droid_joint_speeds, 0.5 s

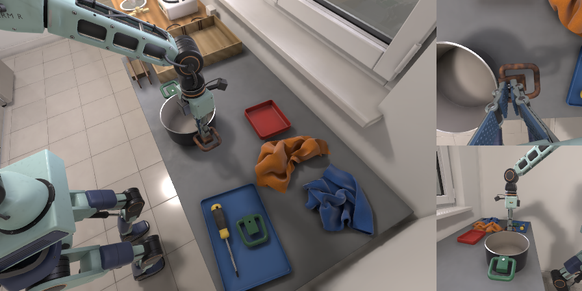R joints -12 35 -18 94 13 53 160, 558 -12 115, 0 0 -100, 16 -99 0, 7. Torso joints 329. Base. Camera 436 -413 680, 20 49 -85, 87 -49 -7

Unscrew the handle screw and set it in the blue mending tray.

[0.23, -0.03, 0.33, 0.00, -0.25, -0.02, -1.34, 1.00, 0.000, 0.000, 0.000, 0.000]
